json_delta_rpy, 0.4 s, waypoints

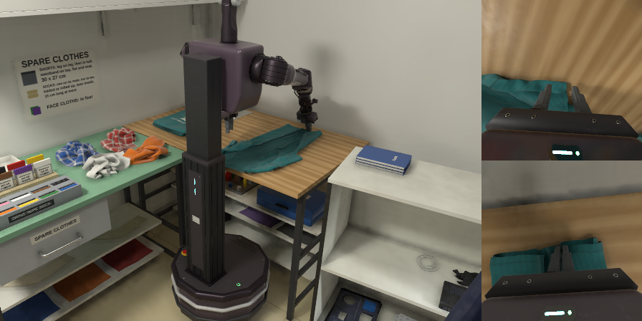R 697 -61 823, 37 0 -93, 0 -100 0, 3. L 268 179 882, 4 0 -100, 94 33 3, 40. Base. Camera -1246 -1131 1661, 70 57 -43, 64 -77 2

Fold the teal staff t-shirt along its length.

{"right": {"position": {"x": 0.2, "y": 10.6, "z": 7.9}, "rotation": {"roll": -0.3, "pitch": 0.4, "yaw": 0.4}, "grip": 0.29}, "left": {"position": {"x": 0.7, "y": 0.3, "z": 0.2}, "rotation": {"roll": 0.0, "pitch": -0.1, "yaw": -0.1}}, "base": {"forward": 0.1, "left": 0.0, "turn_left": 0.0}}
